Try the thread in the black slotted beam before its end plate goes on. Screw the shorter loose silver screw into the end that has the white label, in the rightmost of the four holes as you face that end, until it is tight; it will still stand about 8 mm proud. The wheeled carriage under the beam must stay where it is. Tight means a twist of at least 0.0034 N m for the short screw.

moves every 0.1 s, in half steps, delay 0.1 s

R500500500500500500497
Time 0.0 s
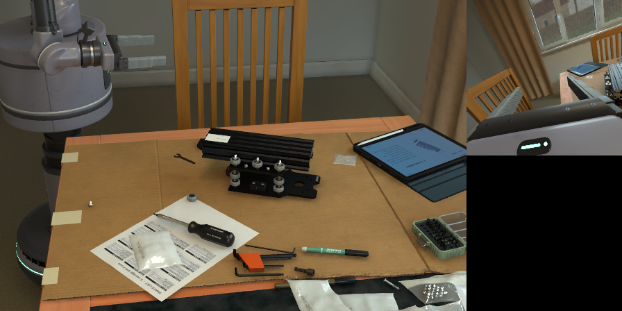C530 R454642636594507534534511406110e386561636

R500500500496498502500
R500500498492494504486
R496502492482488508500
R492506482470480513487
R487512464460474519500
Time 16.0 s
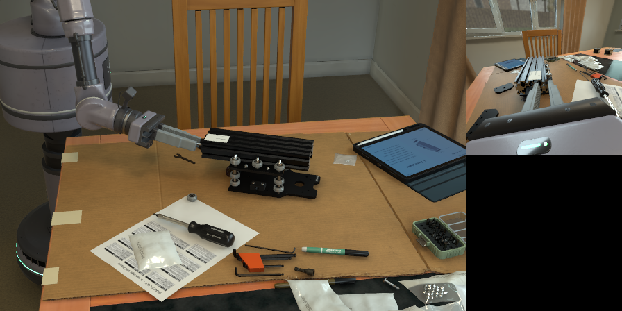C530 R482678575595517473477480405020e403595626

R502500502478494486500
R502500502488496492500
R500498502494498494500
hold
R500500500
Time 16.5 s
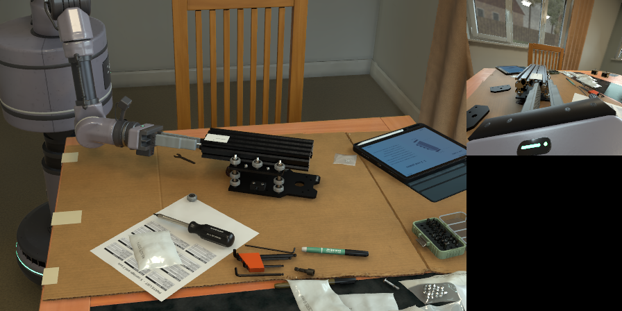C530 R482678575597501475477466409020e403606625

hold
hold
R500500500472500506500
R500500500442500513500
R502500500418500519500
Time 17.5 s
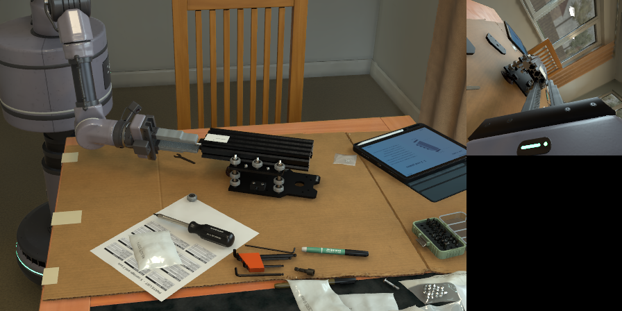C530 R482678575597500475498401490020e403606625

R500500500392498524500
R500500500396500524500
R500500500410500520500
R500500502430500517494
R500500500462500509500
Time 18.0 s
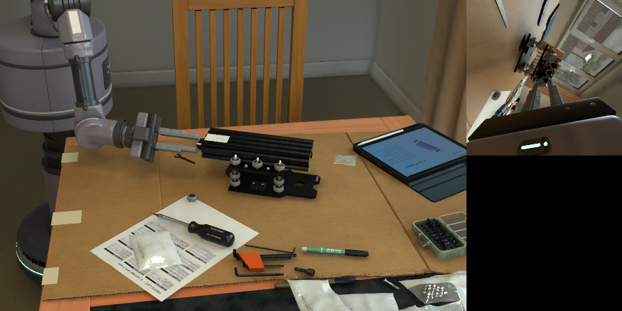C530 R482678575597500476518434573020e403606624

R500500500488500504500
hold
R500500500500500500495
hold
R500500500500500500497
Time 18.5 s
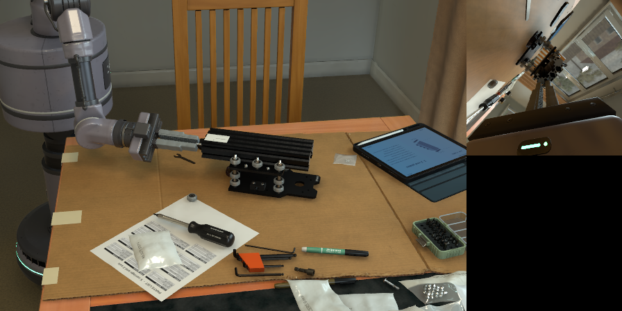C530 R482678575597500476520443580009e403606625

hold
R500500500506500498500
R500500500534500491500
R500500500568500485500
R500500500594500480500
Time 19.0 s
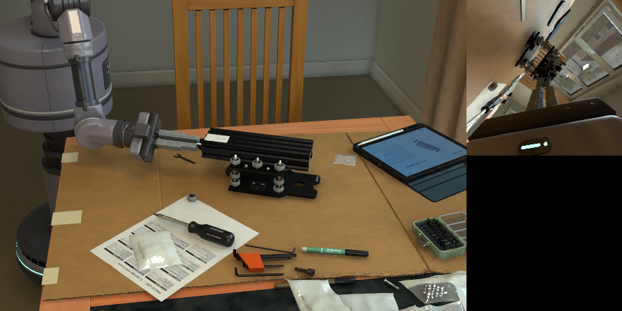C530 R482678575597500476517429568008e403606624

R500500500608500476500
R500500500614500474500
R500500500614500474500
R500500500614500474500
R500498500616502474500
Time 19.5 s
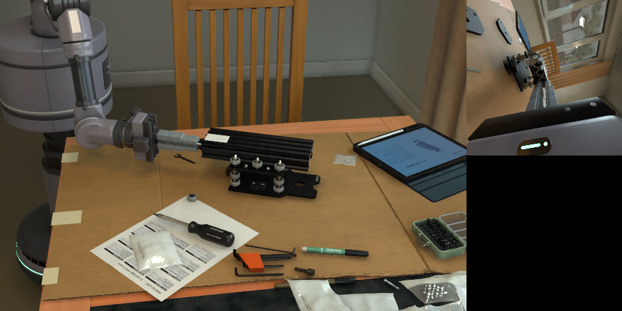C530 R482678575597501476497401484008e402606624

R500498500616502474500
R500498500614500472500
R500498498614500472500
R500498498616502474500
R500498500616502474500
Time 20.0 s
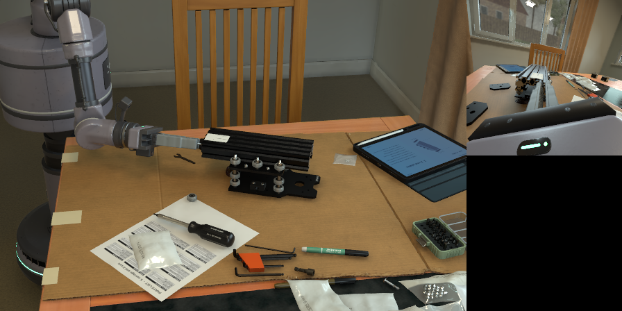C530 R482678575597500476478472407008e402606624

R500498500614502474500
R500498498614502474500
R500498498614502472500
R500498498616502472500
R500500500616500474500
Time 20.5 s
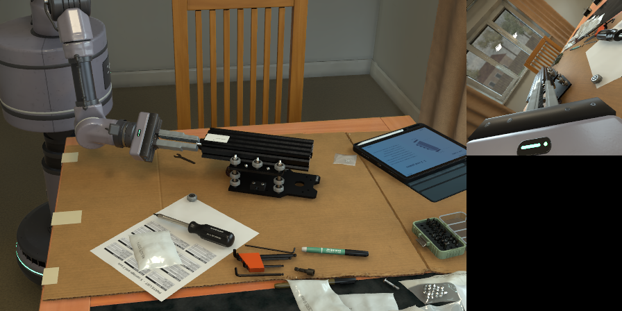C530 R482678575597500476486581443008e403606625

R500500500614500474500
R500500500612502474500
R500500500602502478500
R500500500584500481500
R500500500548500489500
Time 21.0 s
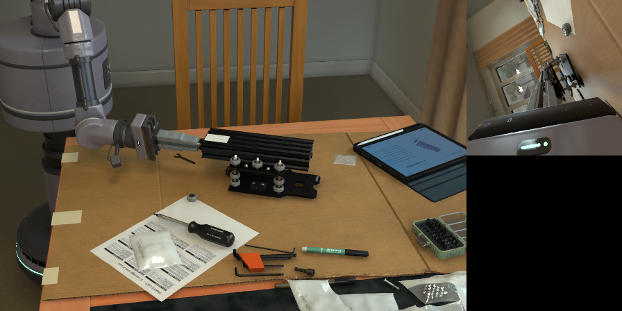C530 R482678575597500476508594532008e403606625

R500500500516500496500
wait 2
R500500500498500500509
hold
R500500500500500500500
hold
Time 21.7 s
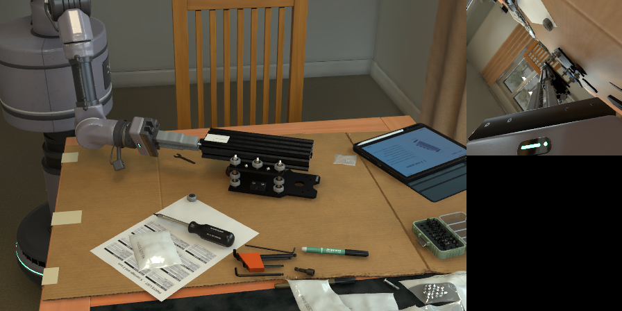C530 R482678575597500476513585551008e403606625

hold
hold
R500500500494500502500
R500500500466500507500
R500500500434500515500
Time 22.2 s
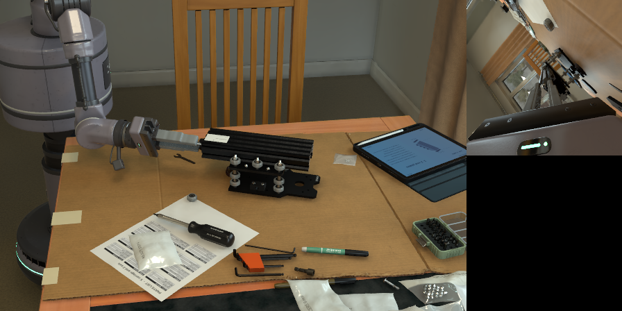C530 R482678575597500476512588547017e403606625

R500500500408500520500
R500500500392500524500
R500500500386500526500
R500500500384500526500
R500500500384500526500
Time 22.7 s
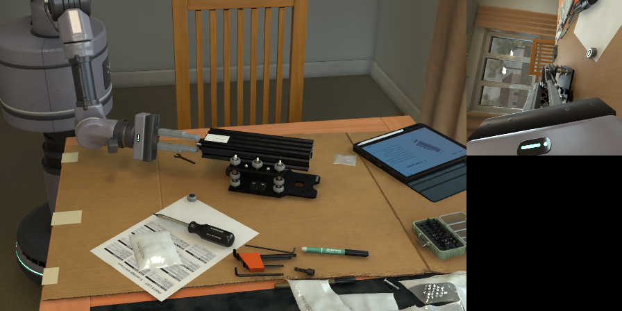C530 R482678575597500476489590457017e403606625

R500500500384500526500
R500500500386500526500
R500500500386500526500
R500500500384500526500
R500500500384498526500
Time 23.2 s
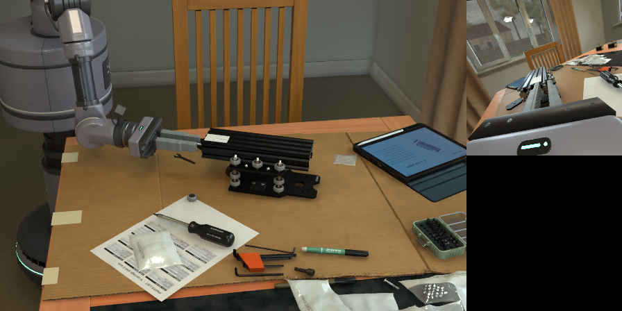C530 R482678575597500475475500403017e403606625

R500500500386498526500
R500500500386500526500
R500500500384500526500
R500500500384500526500
R500500500386500526500
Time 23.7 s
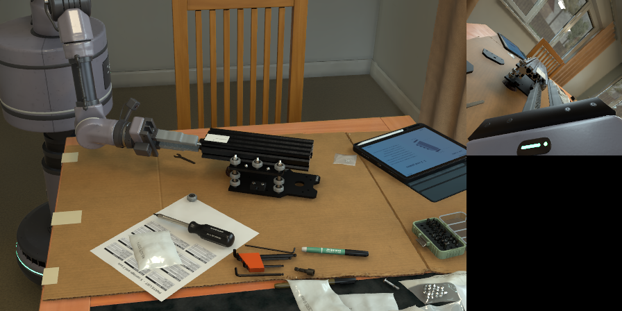C530 R482678575597500476490410458017e403606625

R500500500386500526500
R500500500384498526500
R500500500388500526500
R500500500400500524500
R500500500418500519494
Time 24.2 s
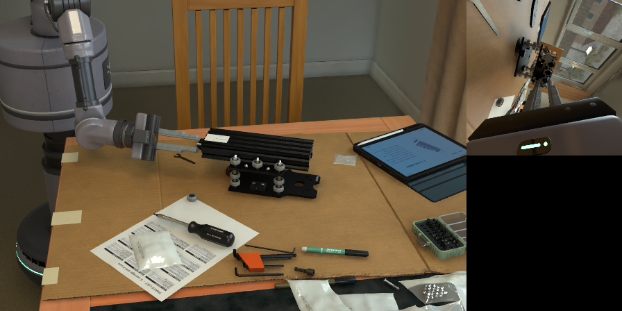C530 R482678575597500476515420558017e403606625

R500500500452500511500
R500500500482500504500
hold
R500500500502500500497
hold
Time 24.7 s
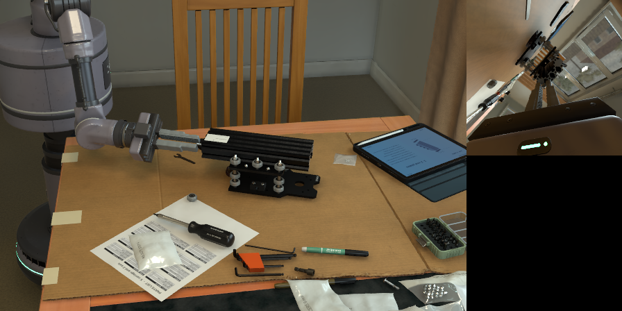C530 R482678575597500476520443579009e403606625

R500500500500500500497
hold
R500500500506500498500
R500500500534500493500
R500500500566500485500
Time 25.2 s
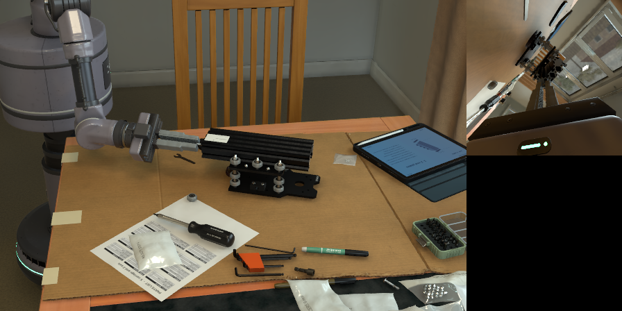C530 R482678575597500476518434573008e403606625

R500500500592500480500
R500500500608500476500
R500500500614500474500
R500500502616500474500
R500498502616500474500
